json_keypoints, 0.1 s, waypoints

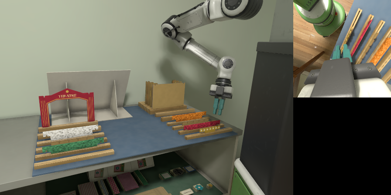R 422 8 117, -28 16 -95, 50 87 0, 12. Base. Camera -505 316 427, 96 2 -26, 3 -100 3
{"arm": {"points": [455.4, -11.6, 230.4, 413.9, -6.2, 116.8, 429.6, 21.2, 116.8]}, "base": [0.0, 0.0, 0.000]}

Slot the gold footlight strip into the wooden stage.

{"arm": {"points": [446.7, -21.1, 201.2, 410.0, -0.2, 87.8, 434.7, 19.5, 87.8]}, "base": [0.0, 0.1, -0.001]}
